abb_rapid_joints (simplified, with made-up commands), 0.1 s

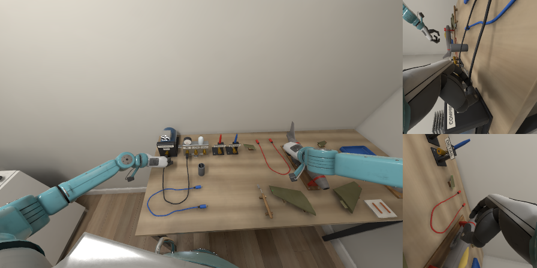R joints 94 49 -125 103 21 -50 61, 545 -307 144, 26 -43 -86, 90 42 6, 8, tips 18 31 106, 18 64 107, 6 43 74. L joints 14 49 -34 87 96 -27 -114, 486 289 37, 70 3 -72, -9 100 -5, 0, tips 20 -38 104, 20 -53 107, 6 -45 63. Torso joints 430. Base. Head 12 44. Camera 110 17 641, 70 15 -69, 21 -98 0
T_ROB_R: MoveAbsJ [93.8,49.1,-124.5,102.6,20.6,-49.5,60.6], v10, fine, tool0;
T_ROB_R: g_MoveTo 7.9;
T_ROB_R: Set_thumb [17.5,30.6,106.3];
T_ROB_R: Set_index [17.8,63.8,107.5];
T_ROB_R: Set_middle [6.0,43.3,74.4];
T_ROB_L: MoveAbsJ [13.5,49.0,-33.6,87.3,96.4,-26.9,-113.7], v10, fine, tool0;
T_ROB_L: g_MoveTo 0.0;
T_ROB_L: Set_thumb [19.9,-37.8,103.9];
T_ROB_L: Set_index [19.8,-53.0,106.5];
T_ROB_L: Set_middle [6.0,-45.0,62.9];
Set_torso [430.5];
Set_base [0.0,0.0,0.0];
Set_head [12.1,44.1];

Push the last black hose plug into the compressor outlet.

T_ROB_R: MoveAbsJ [93.6,48.7,-124.5,102.0,20.8,-49.2,60.5], v30, fine, tool0;
T_ROB_R: g_MoveTo 7.8;
T_ROB_R: Set_thumb [18.3,29.8,106.0];
T_ROB_R: Set_index [17.1,63.6,107.6];
T_ROB_R: Set_middle [5.9,43.4,74.6];
T_ROB_L: MoveAbsJ [15.5,47.4,-32.2,84.1,99.1,-29.4,-117.9], v150, fine, tool0;
T_ROB_L: Set_thumb [18.9,-51.6,97.1];
T_ROB_L: Set_index [21.7,-39.1,98.3];
T_ROB_L: Set_middle [6.0,-45.0,62.8];
Set_base [0.3,0.0,0.0];
